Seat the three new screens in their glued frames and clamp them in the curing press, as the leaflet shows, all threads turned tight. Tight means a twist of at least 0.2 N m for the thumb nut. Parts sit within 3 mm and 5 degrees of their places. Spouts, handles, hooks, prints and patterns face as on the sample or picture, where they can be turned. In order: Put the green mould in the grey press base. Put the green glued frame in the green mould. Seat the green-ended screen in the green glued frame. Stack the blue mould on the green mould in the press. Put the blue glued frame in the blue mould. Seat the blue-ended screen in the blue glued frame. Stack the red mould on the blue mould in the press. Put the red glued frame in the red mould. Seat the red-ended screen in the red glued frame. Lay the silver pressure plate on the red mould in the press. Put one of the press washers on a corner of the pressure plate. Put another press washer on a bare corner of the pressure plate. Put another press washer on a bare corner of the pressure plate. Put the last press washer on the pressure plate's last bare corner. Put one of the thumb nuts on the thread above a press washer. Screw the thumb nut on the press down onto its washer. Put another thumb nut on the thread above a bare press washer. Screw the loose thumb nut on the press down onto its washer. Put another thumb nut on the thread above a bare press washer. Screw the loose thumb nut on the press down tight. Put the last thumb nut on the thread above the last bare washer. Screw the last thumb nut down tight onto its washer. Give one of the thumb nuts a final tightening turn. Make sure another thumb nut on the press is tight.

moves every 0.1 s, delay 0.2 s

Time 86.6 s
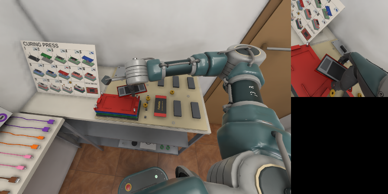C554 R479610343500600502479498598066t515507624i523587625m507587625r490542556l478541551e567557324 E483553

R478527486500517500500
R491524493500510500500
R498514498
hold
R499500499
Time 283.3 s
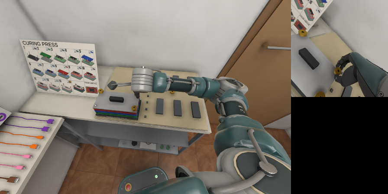C554 R489616340499600500505501600021t513529624i524565625m506565625r490542556l478542551e569585317 E483553

Rt501498500i500503500m500502500
Ri500503500
R498499499500496499500
R499500499500476499500t501498500m500502500r500499502l500498504
R500500499500454499500r499499506l500499503e546481486
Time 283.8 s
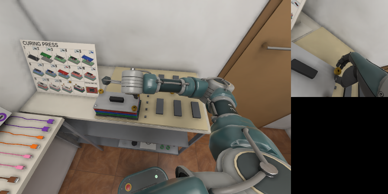C554 R488616340500600500513500599027t514527624i524569625m506568625r491541557l478542551e566586318 E483553

R502499498500444500500l501498505
R501498499500443501500l500500503
R499498499500448501500r500500502l500500503e534478484
R499498500501453501500t500499501r500500502l500500502
R499499500501456501500r500500502
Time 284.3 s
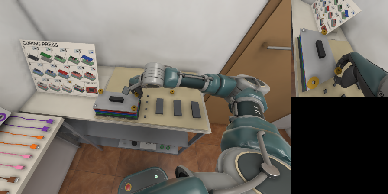C554 R489616340501600499428501570029t515525624i524569625m506569625r490540563l478540557e587575310 E483553

R500499500500456501500r500500502
R500498500500456501500l501500501
R499499500500455501500
R499500500500452500500
R499500499500448500500l500499501
